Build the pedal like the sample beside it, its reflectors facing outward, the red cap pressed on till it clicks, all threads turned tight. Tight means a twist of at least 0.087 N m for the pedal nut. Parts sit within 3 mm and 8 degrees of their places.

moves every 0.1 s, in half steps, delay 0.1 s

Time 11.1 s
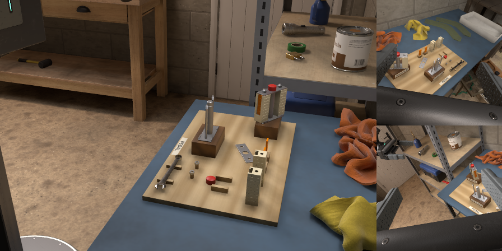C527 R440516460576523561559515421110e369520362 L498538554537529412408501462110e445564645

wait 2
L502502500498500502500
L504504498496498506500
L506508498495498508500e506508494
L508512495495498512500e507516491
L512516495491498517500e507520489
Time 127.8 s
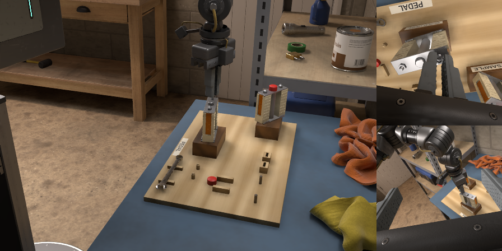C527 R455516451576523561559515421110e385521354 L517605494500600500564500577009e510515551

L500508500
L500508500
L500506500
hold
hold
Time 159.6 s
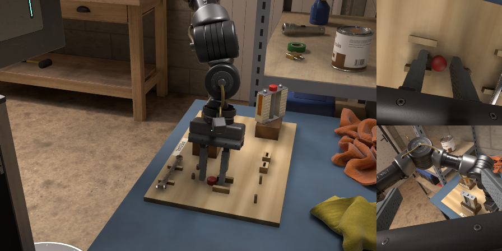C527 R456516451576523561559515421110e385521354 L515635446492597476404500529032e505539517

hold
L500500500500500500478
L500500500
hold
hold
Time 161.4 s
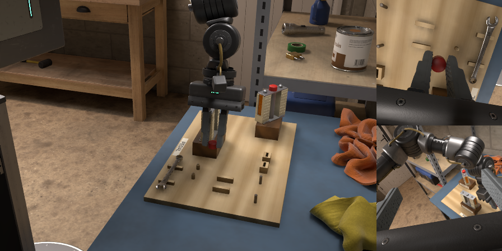C527 R455516451576523561559515421110e385521354 L515613454493597475404501528020e508522528

L500430620500494502500
L500460608
L500482588502496502500
L500504558e498496552
L500518530e500504526
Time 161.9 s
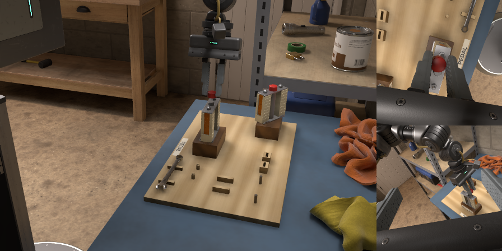C527 R455516451576523561559514421110e385521354 L515598481494596474403500524020e509512557

L499524510e503510508
L500520502
L500512500
hold
hold
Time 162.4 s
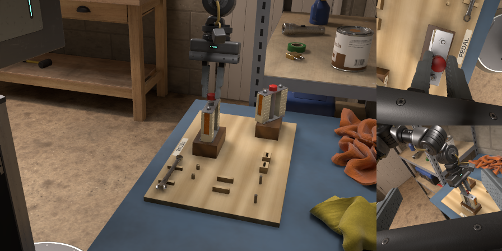C527 R455516451576523561559515421110e385521354 L516603485494597475403500523020e509514560

hold
hold
L500504500
L500506500
L500508502
L500508500
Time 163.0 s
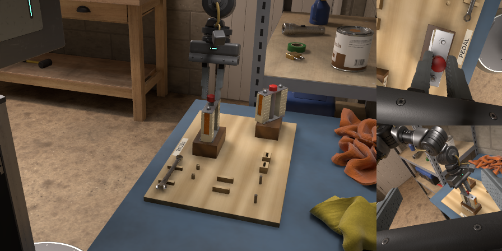C527 R455516451576523561559515421110e385521354 L516604485494597475403500523020e510515559

L500508500
L500506500
hold
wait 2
L498502500
L498504500
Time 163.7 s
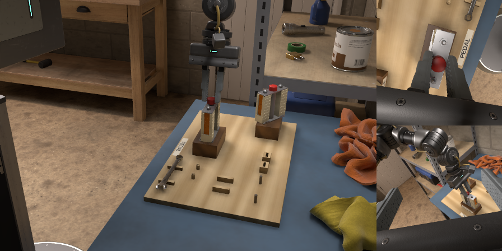C527 R455516451576523561559515421110e385521354 L516605485494597475403500523020e510515559

L500508500
L500512500
L500514500
L500518500
L500522500
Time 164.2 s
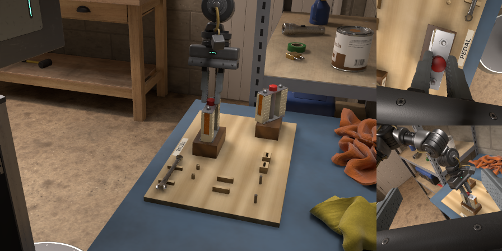C527 R455516451576523561559514421110e385521354 L515606485494597475403500523020e510516559

L500522500
hold
hold
L500518500
L500514500
L500508500
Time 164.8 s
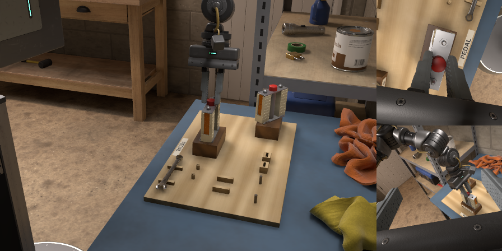C527 R455516451576523561559514421110e385521354 L515606485494597475403500523020e510516559

L500504500
hold
L500504500500500500510
L500504500500500500508
hold
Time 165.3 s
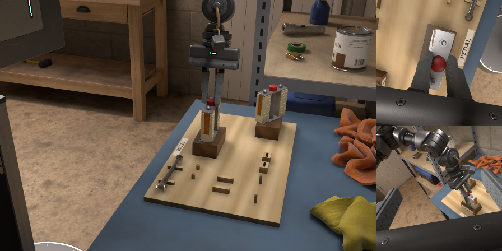C527 R455516451576523561559514421110e385521354 L515606485494597475403500523026e510516559

hold
hold
hold
hold
hold
L500494500
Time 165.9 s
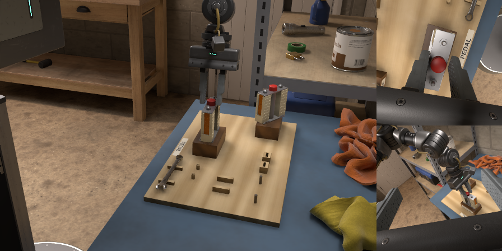C527 R455516451576523561559514421110e385521354 L515606485494597475403500523028e510517559

L500482500
L500458500
L498434500
L492412503500498500500
L487406509500494500500e477440522
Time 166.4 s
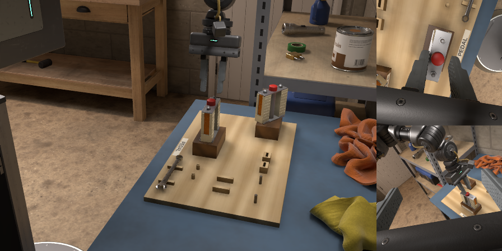C527 R456516451576523561559515421110e385521354 L515597485494597475403500523028e509512560

L471416520500486500500
L460434529500480500500
L458462531500480500500
L466486524500482500500
L479504513
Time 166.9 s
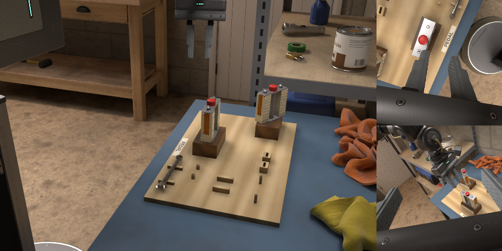C527 R455516451576523561559514421110e385521354 L507580490498597474400500510028e504501569

L492512505500496502500
L498510500
hold
hold
hold
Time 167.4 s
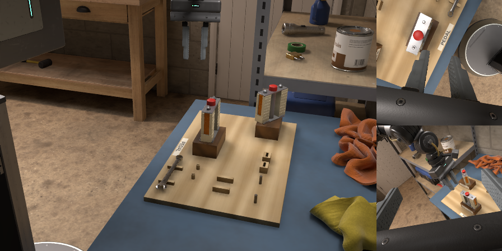C527 R456516451576523561559515421110e385521354 L505581492498597474400500506028e504502570

hold
hold
hold
hold
hold
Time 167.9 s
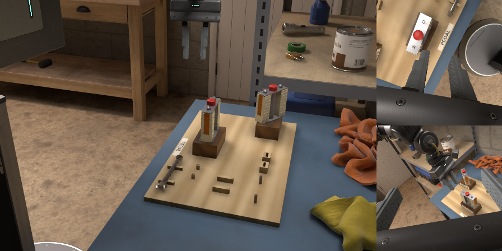C527 R455516451576523561559515421110e385520354 L505581492498597474400500506028e504502570

hold
hold
hold
